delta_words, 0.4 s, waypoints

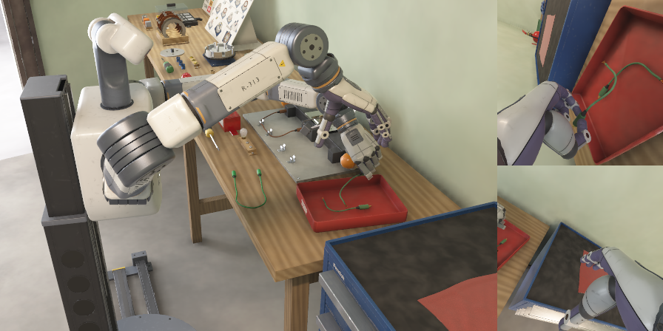R 183 483 921, 0 100 0, 99 0 17, 96, tips 15 -12 123, 21 106 124, 4 106 125, -13 107 122, -28 104 102. L 310 772 1263, 45 89 9, -17 -1 98, 0, tips 20 -35 106, 19 -56 108, 7 -45 63, -10 -43 56, -22 -42 51. Base. Camera 839, -1 50 86, 100 2 0

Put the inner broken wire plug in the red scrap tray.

R away 1 tipaway 0 L right 9 down 68 near 2 tipnear 1 close 1t501485492i504516488m500500500r500501500l501500500 B500500500
